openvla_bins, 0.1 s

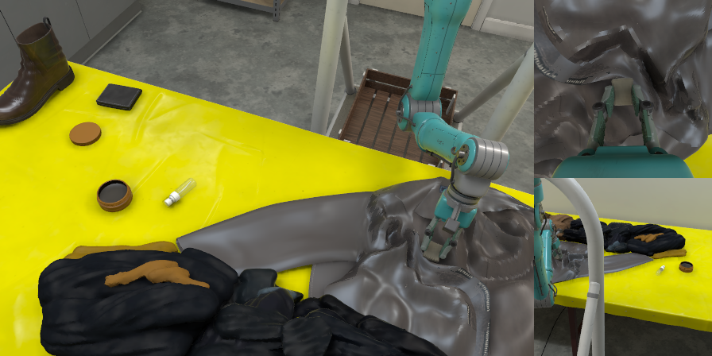R 376 153 963, -18 82 54, -87 -38 29, 29. Camera 894, 1 -63 -78

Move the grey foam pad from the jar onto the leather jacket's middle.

128 128 128 128 128 128 76
